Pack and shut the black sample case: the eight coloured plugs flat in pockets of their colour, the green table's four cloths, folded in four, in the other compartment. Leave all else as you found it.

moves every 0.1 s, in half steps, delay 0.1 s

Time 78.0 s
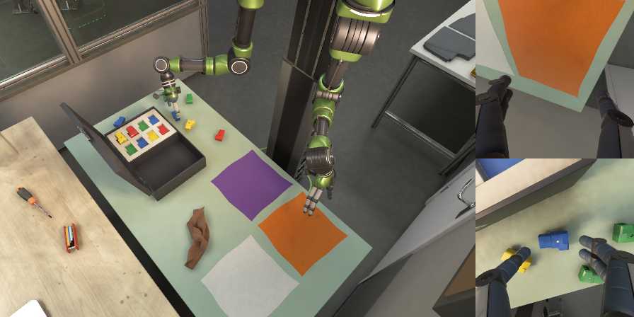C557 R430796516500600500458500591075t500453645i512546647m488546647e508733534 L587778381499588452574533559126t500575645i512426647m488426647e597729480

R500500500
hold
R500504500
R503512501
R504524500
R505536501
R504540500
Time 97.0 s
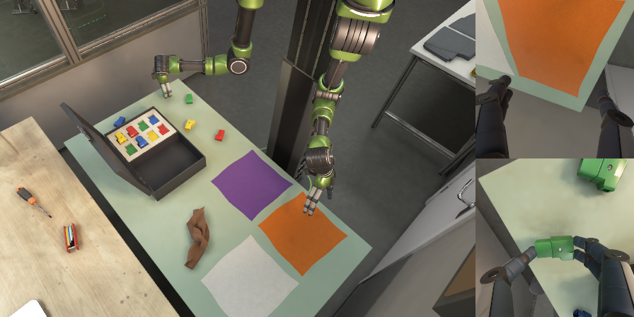C557 R413794548500600500548500413052t500465645i512535647m488535647e508733534 L587778381499588452574533559126t500575645i512426647m488426647e597729480

R482416431500492500500
R477430416499490498500
R477448404499490498500
R476466395499488498500
R479478391500488500500
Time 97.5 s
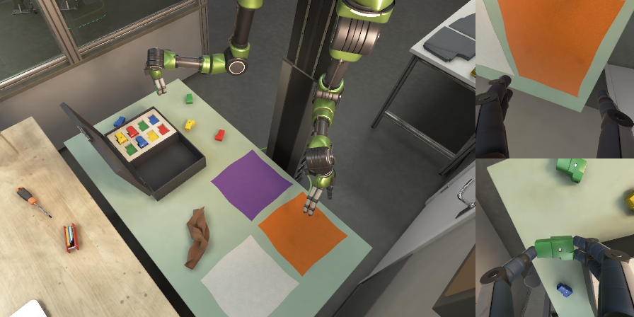C557 R410780535500600500553500415052t500465645i512535647m488535647e504733533 L587778381499588452574533559126t500575645i512426647m488426647e597729480

R479484389500490500500
R479488389498492501500
R479490389498492501500
R481492388498492501500
R481492388500492500500
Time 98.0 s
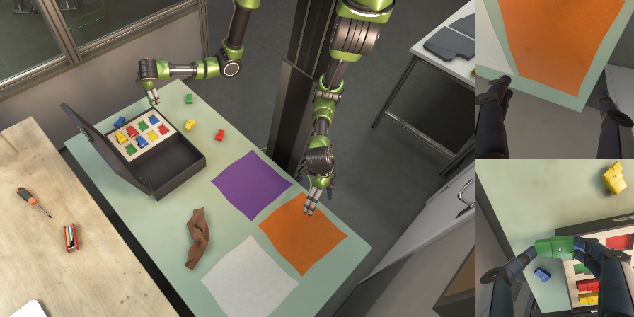C557 R405776513500600500559500419052t500465645i512535647m488535647e496731527 L587778381499588452574533559126t500575645i512426647m488426647e597729480

R479492389500492500500
R479494389
R478494390497492499500
R477496388
R473496390497492499500
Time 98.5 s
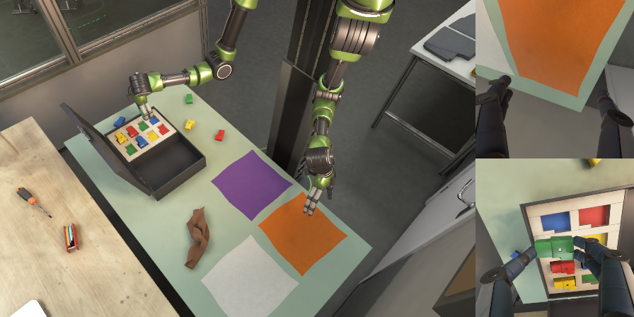C557 R400775490500600501563501422052t500465645i512535647m488535647e486727518 L587778381499588452574533559126t500575645i512426647m488426647e597729481

R472498391498492501500
R470500392
R467502391500494500500
R464506393500494500500
R464514398500494500500
